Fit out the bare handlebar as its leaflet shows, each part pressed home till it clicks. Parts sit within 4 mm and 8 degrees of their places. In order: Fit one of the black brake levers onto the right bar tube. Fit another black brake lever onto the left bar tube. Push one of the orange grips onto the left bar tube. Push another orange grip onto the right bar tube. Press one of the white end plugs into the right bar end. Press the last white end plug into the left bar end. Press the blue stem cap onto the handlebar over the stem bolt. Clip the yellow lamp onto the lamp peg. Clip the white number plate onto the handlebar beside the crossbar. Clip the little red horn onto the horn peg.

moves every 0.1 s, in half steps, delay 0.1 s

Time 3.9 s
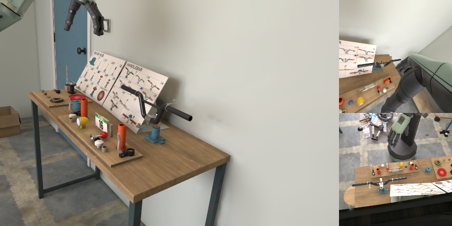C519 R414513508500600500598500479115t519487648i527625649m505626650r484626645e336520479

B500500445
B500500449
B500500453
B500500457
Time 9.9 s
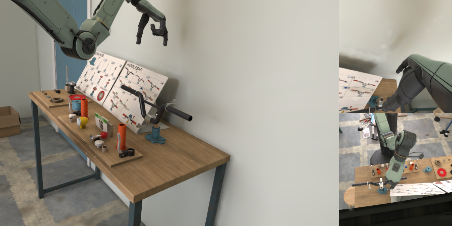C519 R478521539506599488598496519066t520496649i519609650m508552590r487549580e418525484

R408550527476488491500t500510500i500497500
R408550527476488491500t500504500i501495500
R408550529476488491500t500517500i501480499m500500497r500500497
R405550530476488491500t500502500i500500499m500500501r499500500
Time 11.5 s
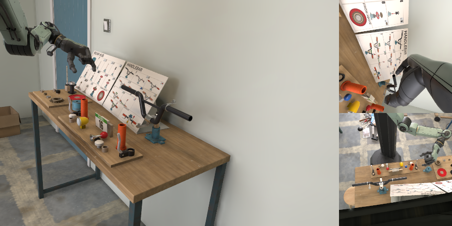C519 R397564560549562439580496559050t520509649i520603650m508552590r487549579e364529490

R440532516488490498500
R449526511490492498500
R465518508494494500500
R483510504498496499500
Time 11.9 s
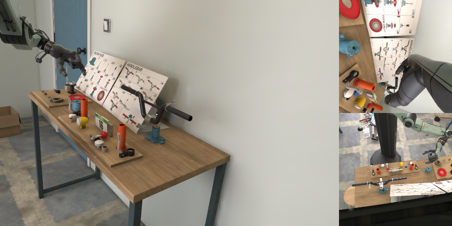C519 R386569563554555437576499565050t520509649i520603650m508552590r487549579e356520496

R496504500
R500500500
hold
hold
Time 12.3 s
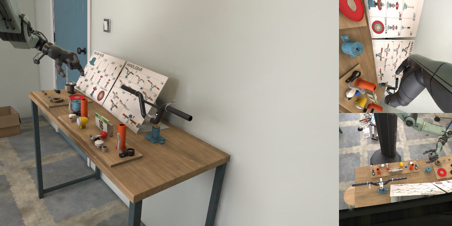C519 R384571563556554437575499566050t520509649i520603650m508552590r487549579e354518497

R500502500
R500508500e501512498
R500520500e501524498
R501534498e501536498
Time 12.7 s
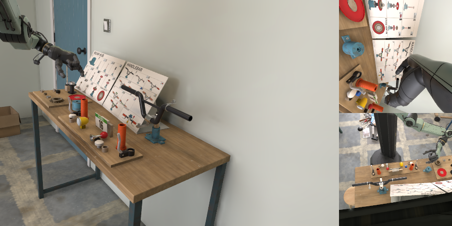C519 R384572564556554437575499566050t520509649i520603650m508552590r487549579e354519497

R500544500e500538500
R500552500e499538504
R500548500e499538502
R500542500e500540500
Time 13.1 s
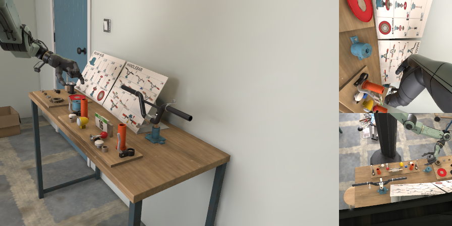C519 R384583563556554437575500566050t520509649i520603650m508552590r487549579e354527497

R500540500e500542500
R500540500e501544498
R500542500e501544498
R500542500e501544498
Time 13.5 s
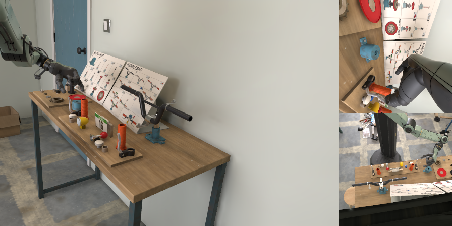C519 R384592564556554437575499566050t520509649i520603650m508552590r487549579e354536498

R500542500e500544500
R500542500e501544498
R500544500e501544498
R501544498e501544498
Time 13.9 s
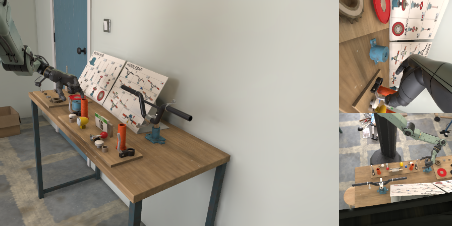C519 R384602564556554437575499566050t520509649i520603650m508552590r487549579e354546498

R501540498e501542498
R500532500e501542498
R500522500e501540496
R500510500e501524496
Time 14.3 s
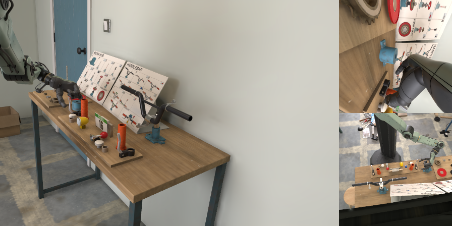C519 R384609563556554437575500566050t520509649i520603650m508552590r487549579e354556497

Re500504500
hold
hold
hold
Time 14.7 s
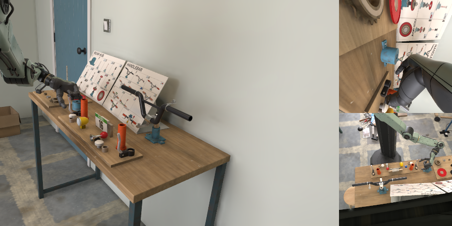C519 R384610563556554437575499566050t520509649i520603650m508552590r487549579e354558497

R511512487499500502500
R521522474
R525526467497500501500
R524522471
